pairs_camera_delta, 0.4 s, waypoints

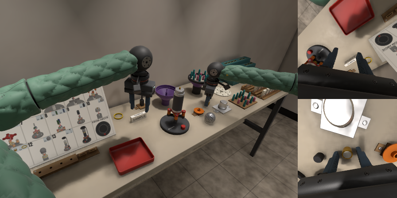R 355 18 1061, -4 84 54, -44 47 -77, 48. L -38 35 721, -4 85 53, -95 -19 24, 52. Camera 587, 4 -84 -54

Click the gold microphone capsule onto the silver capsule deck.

R: position x=+0 y=-1 z=+0 rotation rx=+0.1 ry=+0.0 rz=+0.0 grip=-48 | L: position x=+0 y=+0 z=+0
